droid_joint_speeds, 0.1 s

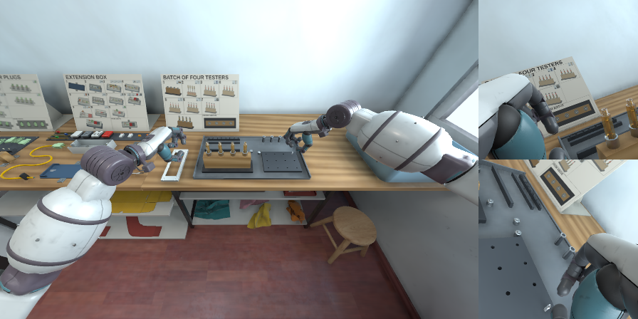R joints 90 55 -62 96 76 -56 -5, 800 -261 51, 1 1 -100, 77 64 1, 4, tips 24 40 133, 26 76 135, 9 54 93. L joints 39 42 -7 128 37 -51 32, 703 218 134, 45 -39 -80, -85 7 -51, 10, tips 24 -36 133, 26 -80 135, 9 -54 92. Torso joints 393. Base. Head 0 45. Camera 231 0 545, 71 0 -71, 0 -100 0

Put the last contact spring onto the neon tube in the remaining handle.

[-0.06, 0.00, -0.01, 0.01, -0.04, 0.06, 0.00, 0.97, 0.000, 0.000, 0.000, 0.000, 0.000, 0.000, 0.000, 0.000, 0.000, 0.00, 0.00, 0.00, 0.00, 0.00, 0.00, 0.00, 0.91, 0.000, 0.000, 0.000, 0.000, 0.000, 0.000, 0.000, 0.000, 0.000, 0.000, 0.000, 0.000, 0.00, 0.00, 0.00]
